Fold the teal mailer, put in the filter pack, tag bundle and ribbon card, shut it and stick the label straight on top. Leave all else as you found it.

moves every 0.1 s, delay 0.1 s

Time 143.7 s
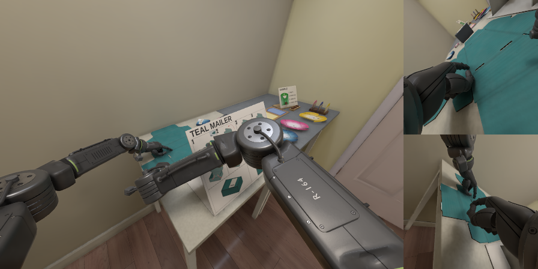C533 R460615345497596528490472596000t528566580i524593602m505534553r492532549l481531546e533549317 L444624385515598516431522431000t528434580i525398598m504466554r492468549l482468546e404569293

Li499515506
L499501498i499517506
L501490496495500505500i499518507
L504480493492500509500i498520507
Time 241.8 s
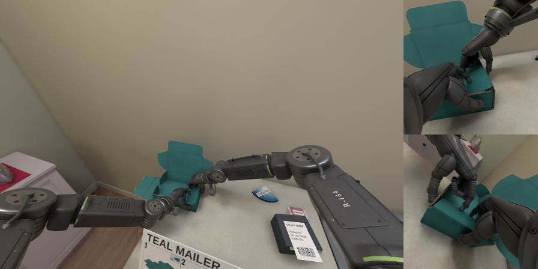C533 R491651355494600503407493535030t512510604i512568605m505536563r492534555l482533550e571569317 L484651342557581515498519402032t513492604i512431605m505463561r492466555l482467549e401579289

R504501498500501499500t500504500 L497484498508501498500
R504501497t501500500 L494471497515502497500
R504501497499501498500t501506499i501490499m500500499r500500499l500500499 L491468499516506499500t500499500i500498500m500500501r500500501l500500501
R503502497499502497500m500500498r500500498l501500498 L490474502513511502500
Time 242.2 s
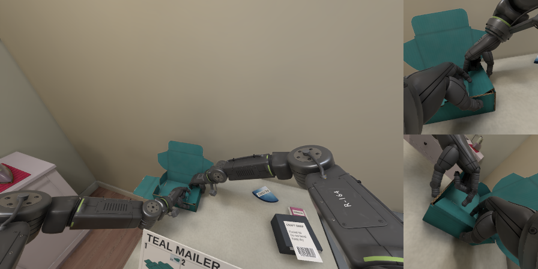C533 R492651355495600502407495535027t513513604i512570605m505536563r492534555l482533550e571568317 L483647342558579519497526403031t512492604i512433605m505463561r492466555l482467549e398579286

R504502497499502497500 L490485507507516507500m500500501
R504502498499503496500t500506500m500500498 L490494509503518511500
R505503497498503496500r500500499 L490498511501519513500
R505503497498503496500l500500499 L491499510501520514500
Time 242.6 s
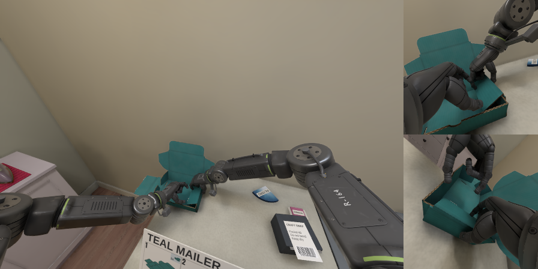C533 R494652355498600501407497537026t513514604i513569605m505537561r492534554l483533549e571567318 L479640344557580519481536409031t513491604i512431605m505464562r492466556l482467550e394575284

R505503497498503496500t500504500e499503500 L491499510500521514500
R505504498498503495500e498504500 L491499510500521514500
R504504498497504495500t501503499e496506501 L491500510500520514500
R503504499497504494500t501504499 L491500511500520514500e509492509
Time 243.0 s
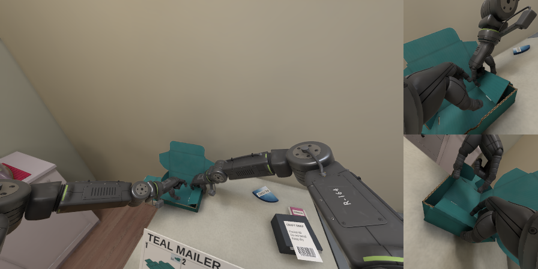C533 R495652355502600500409502540025t512516605i513571605m505537560r492534553l482533548e571566318 L476641347546588507454531417031t513491604i512431605m505464562r492466556l482467550e396568287

R504505499497499494500i500489500 L492500511500520514500e511497510
R505506499497494493500 L492499511500520515500e510500508
R506506499 L492500510501520515500e511501508
R505506498498496497500 L492500510501520515500e514502511
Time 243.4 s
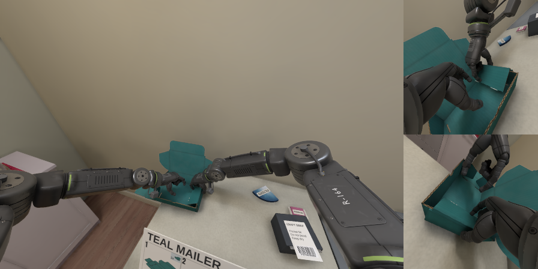C533 R495651355507600498409507540025t512516604i513571605m505537560r492534553l482533548e569566318 L472640351532595498431521431031t513491604i512431605m505464562r492466556l482467550e399565290

R506505498500499502500 L492501510501520514500e516501512
R506503498503500507500 L493503510501520514500
R507502497505500512500 L494513510503519514500
R506501497506500515500 L495528508505518513500
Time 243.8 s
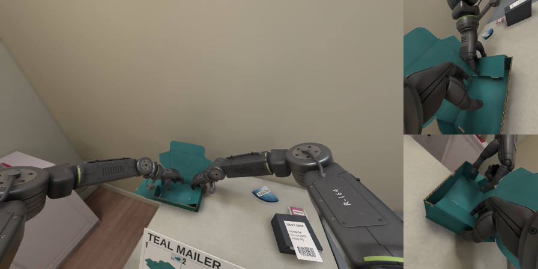C533 R496651355504600499407505537024t513517604i512571605m505537560r492534553l482533548e571567318 L468641354514599493414509449031t513491604i512431605m505464562r492466556l482467550e404566293

R505500496507500517500i501491500 L496541506506515510500
R503500497507501517500t501505500 L496546504506512507500e521531505
R502500497505501513500t501507499i501492499 L497542502
R501500497503500507500i500492499 L499534500503503502500
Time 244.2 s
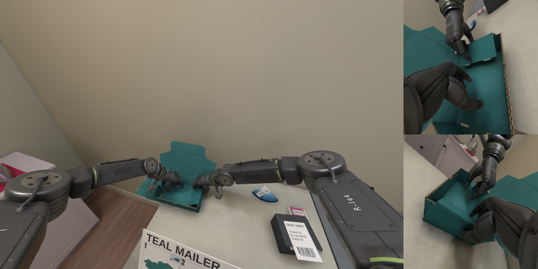C533 R496651354486599506408485536022t513516604i513567605m505537560r492534553l482533548e579571314 L465653356500600497406499467031t513491604i512431605m505464562r492466556l482467550e410573296

Rt501507499 L500521499
R499500498
Rt501507499i500493499 Li500498501
hold
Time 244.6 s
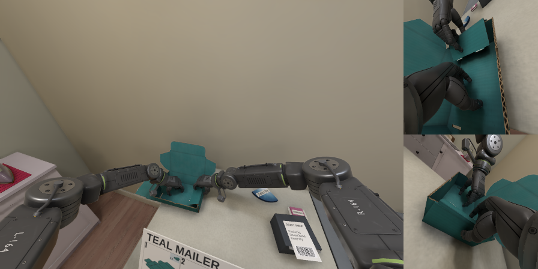C533 R496652355480598509409478536020t512518604i512565605m505537560r492534553l482533548e581574314 L465661358499600500405500470031t512491604i512432605m505464562r492466556l482467550e412579297

hold
R499501500498500496500 Li500497501
R500502500496501491500e493495504
R499502501495501488500t503507499
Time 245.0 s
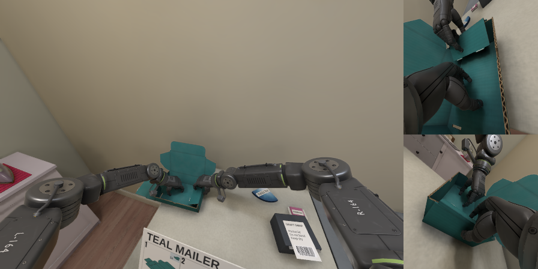C533 R496652355480598508409479536019t512518604i512564605m505537560r492534553l482533548e581575314 L465660358500600500405500470031t513491604i513432605m505464562r492466556l482467550e412579297

R499503501495501488500
R498504501495501487500 Li500496501
R499506501494501486500 Lt500501500
R499507501493501485500
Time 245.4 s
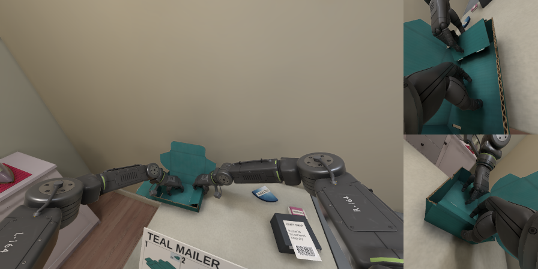C533 R496651355495600503407494538019t512518604i512565604m505537560r492534553l482533548e575571317 L465660358500600501405500470030t513490604i513431605m505464562r492466556l482467550e412579298

R499508501493500485500t501505499i502491500
R500509501494500488500
hold
Lt500502500
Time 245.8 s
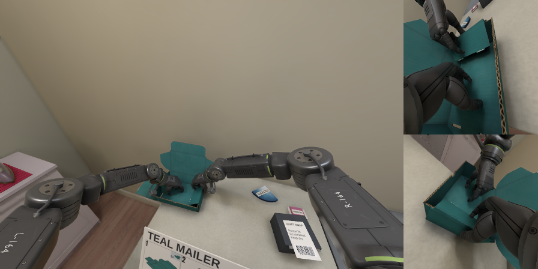C533 R496651356508600498408508538022t512516604i512565605m505537560r492534553l482533548e571570319 L465660359500600501405501469031t513490604i512431606m505464562r492466556l482467550e413580298

hold
hold
R502504499501501504500t500507499i501492500 Li501496500
R500500500504501510500t500501500i501497501m500500501r500500501l500500501
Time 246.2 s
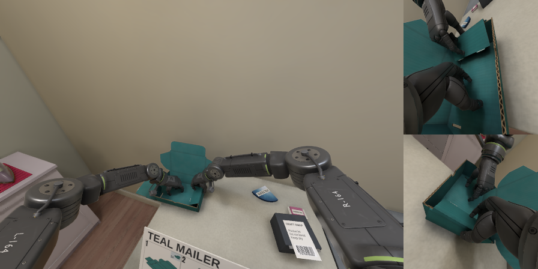C533 R495651356509600497408509538022t513516604i512565605m505537560r492534553l482533548e570569319 L465660359500600501405501469031t513491604i512431606m505464562r492466556l482467550e413580298

R500498500506499515500t500494500i501504500m500500502r500500502
R500497500507497518500t501492500i501506500m500500503l500500502 L500506498i500496500
R500496499507497519500t500493500i500507500m500500502r500500502 L500490498
R501497499508498519500i500505500 L499472498499499502500
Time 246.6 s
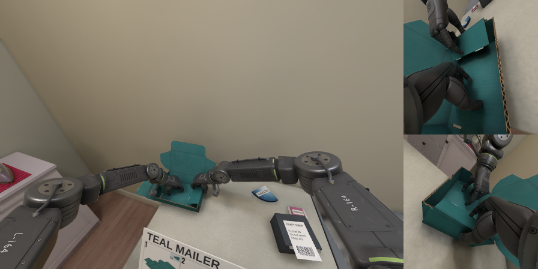C533 R495650355491600504407490536031t513509605i513569605m505536562r492534555l482533549e576572316 L465660358500600500405500470032t513492604i513431605m505464562r492466556l482467550e412579297

R502496498508500518500t500499500 L496458499499492501500t499500500e485461500
R503496497508500518500 L492454498500484500500t500499500i500502500
R504496496507500517500 L488460498501478499500i500503500
R504497496507500517500t500502500i500498500 L487467499501476499500
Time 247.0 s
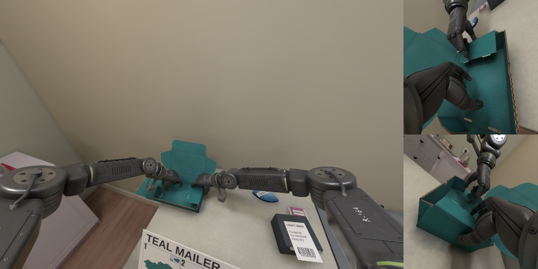C533 R494649354470595511411468533036t512506605i513574605m505536563r492534556l482533550e584580309 L463648357499600500409499459033t513492604i513428605m505464562r492466556l482467550e408568296

R505497498507501516500t501509500i501491500m500500499r500500499l500500499 L487478499501476499500
R505498499506501515500m500500498r500500498l500500498 L487487499501476499500e499467498
R505499499505501511500t500509500i500492500m500500497r500500497 L489494499501478499500e504472500
Rt500508499i500493500m500500497l500500498 L489496499501480499500e512472504
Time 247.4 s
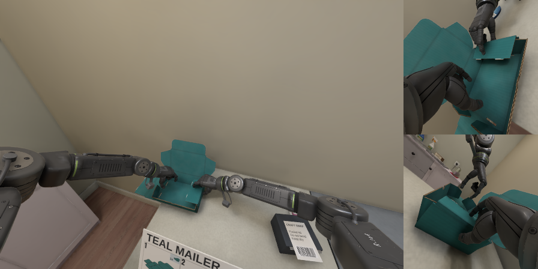C533 R495648354454587517419451531027t513512605i513567605m505537561r492534554l482533548e590597298 L459640357500600501424501435032t513491604i513430605m505464562r492466556l482467550e404554294

R501500499t500507499i500494500m500500497r500500498 L491496499501483499500e515473505
Rt500507499i500493499m500500497r500500498l501501498 L492497498501485499500e505487501
Rt500506499i500494499 L494497497501486498500e485509492
Rt499504500i500496500r499501498l500501499 L493498498501485498500e472526486
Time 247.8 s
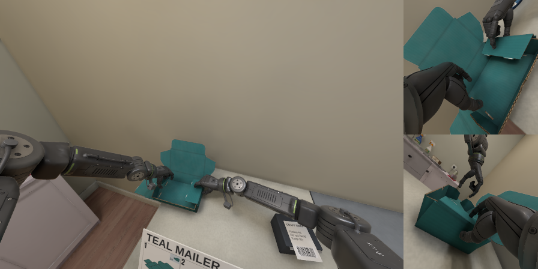C533 R496648354451585519421447530023t513515604i513564605m505537557r492534552l482534546e590602294 L455639357501600503438502422032t513491604i513430605m505464562r492466556l482467550e407545295

Rt499502500i500498500r499501499 L491497499502483499500e471533484
Rm500500501r500500501l500500501 L488496499502480499500e474531483
Rt500501500i500499500m500500502 L487495500502478499500e479527485
Rr500500502l500499502 L486495500502476499500e484521488
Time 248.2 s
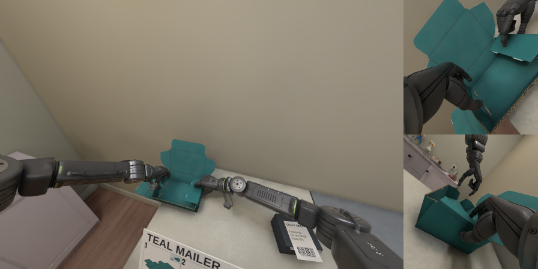C533 R496648354451585519420447530023t512515605i512565605m505537557r492534551l482534546e590602294 L453638357502600504456505411032t513491604i513430605m505464562r492466556l482467550e398554290

Rm500500502 L489495500502481499500
Ri500499500m500500502r500500502 L493498499502488499500
Rt500501500l501500501
L500500499
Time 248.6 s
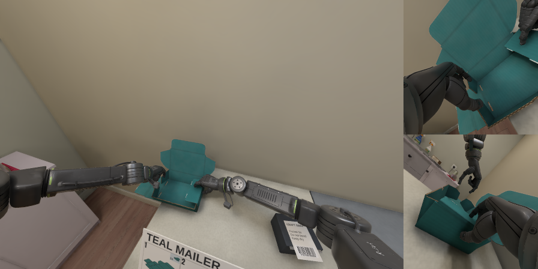C533 R496648354451585519420447530023t512515605i512565605m505536560r492534553l482533548e590602295 L449637357502600507475507403032t513491604i513430605m505464562r492466556l482467550e394559286

Rm500500501
Rl500500501
Lt500502500i500498499m500500501
Lt500512500i500486498m499495513r499500506l501501502
Lt498527495i502475494m498474531r498490527l501502514
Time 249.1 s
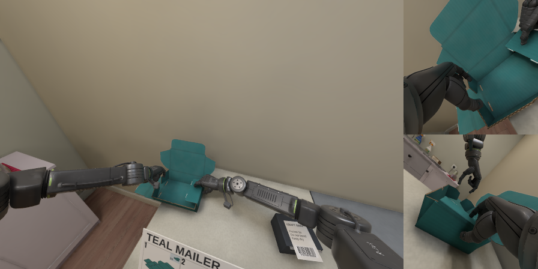C533 R496648354451585519420447530024t512514605i512565605m505536561r492534554l482533549e590602295 L449637357502600507475507403034t513492604i513428605m505464563r492466556l482467550e393560285

Lt499532489i504469488m498449531r496459540l497480535
Lt499527486i503475487m499439516r497432527l493444530
Lt500515489i503485490m500450497r499435503l491429503
Lt501506494r501461490l493449484
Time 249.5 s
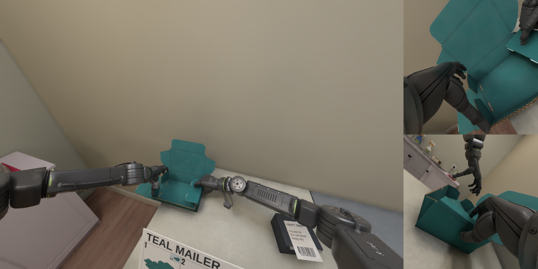C533 R496648354451585519420447530024t512514605i512565605m505536561r492534554l482533549e590602295 L449637357502600507475507403081t511528593i516394593m503407598r488415598l477431589e393560285

Lt501502497r501485492l500482487
Ll501495494
L499503502498499501500
Rr500500501 L498509507495497501500l499497496
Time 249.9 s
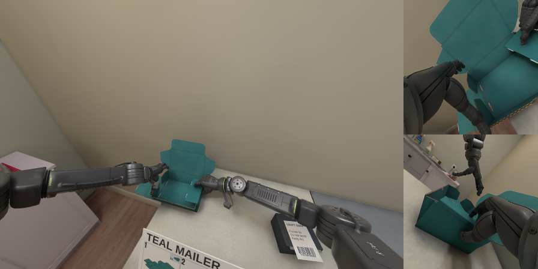C533 R496648354451585519421447530024t512514605i512565605m505536561r492534554l482533549e590602295 L449637357502600507475507403081t512531589i518390589m503390591r489390588l475398573e393560285

L497515511493495502500l499498497
L497518513492494502500
L497517510493495502500
L498514504
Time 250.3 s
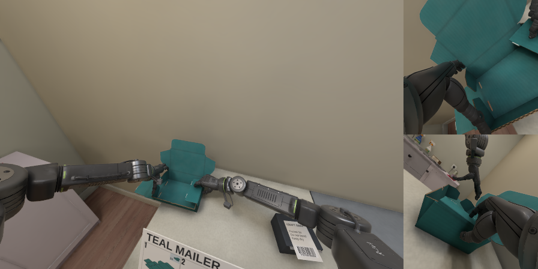C533 R496648354451585519420447530024t512515605i512565605m505536561r492534555l482533549e590602295 L448642361500600499480499402081t512531589i518390589m503389591r489389588l475397572e398560289

Rt500500499 L498512498
L499511495
L499509494
Rt500500501i500499500 L499506493
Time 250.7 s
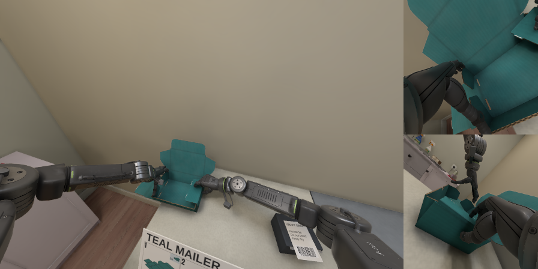C533 R496648354451585519421447530024t512514604i512565605m505536561r492534555l482533549e590602295 L447646361499600496482496402081t512531589i518390589m503389591r489389588l475396572e400562291

L498504492
L498503491
L498503491501499500500m500502502
L498504492m500503502
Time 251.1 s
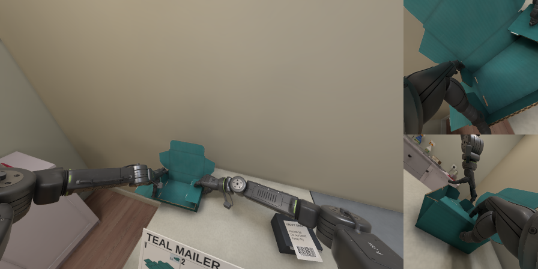C533 R496648354451585519421447530024t512514605i512566605m505536561r492534555l482533549e590602295 L447648359499600497482497402081t512531589i518390589m503387589r489389588l474396572e399564290

L499505492502500500500m500503503
L499505492502500500500m500504503
L499505492
Lm500505503
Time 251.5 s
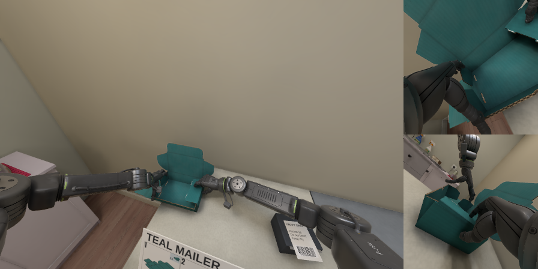C533 R496648354451585519421447530024t512514605i512566605m505536561r492534555l482533549e590602295 L446649356499600501483500402081t512531589i518390589m503387590r489389588l474396571e396566288

Rm500500501 Lm500505503
hold
hold
Lm501504502
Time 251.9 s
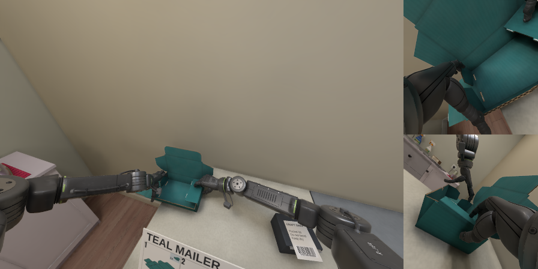C533 R496648355451585519421447530024t512514605i512566605m505536562r492534555l482533549e590602295 L446649356499600501483501402081t512531589i518390589m503389591r489389588l474396571e396566287

Lt493497503
Lt489488509
Lt491480512
Lt496482509
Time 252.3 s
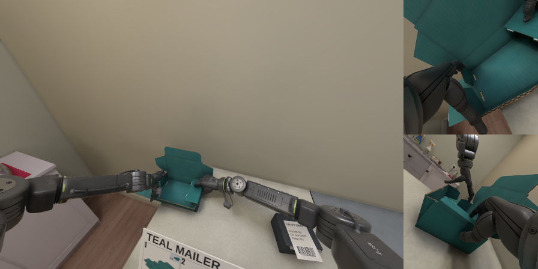C533 R496648355451585519421447530024t512514605i512566605m505536562r492534555l482533549e590602295 L446649356499600501483501402081t504524596i518390589m503390591r489389588l474396571e396566287

Lt499481506
Lt499481504
Lt499487502
Lt499495501m500503503
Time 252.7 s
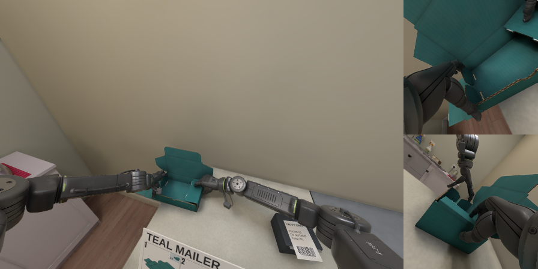C533 R496648355451585519421447530024t512514605i512566605m505536562r492534555l482533549e590602295 L446649356499600500483500402081t501504602i518390589m504390591r489389588l474395571e396566288

Lt500501500
Lt503501501m500502502
Lt505499502m500500501
hold
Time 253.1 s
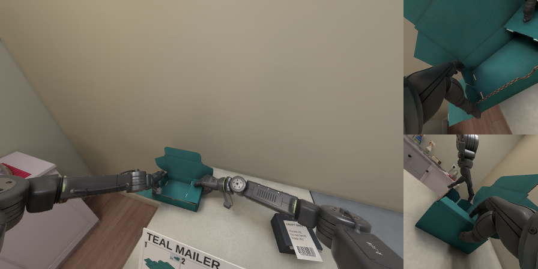C533 R496648355451585519421447530024t512514605i512566605m505536562r492534555l482533549e590602295 L446649356499600501483501402081t503504603i518390589m503390591r489389588l474395571e396566288

hold
hold
R497501500497500494500
R495503500495500487500
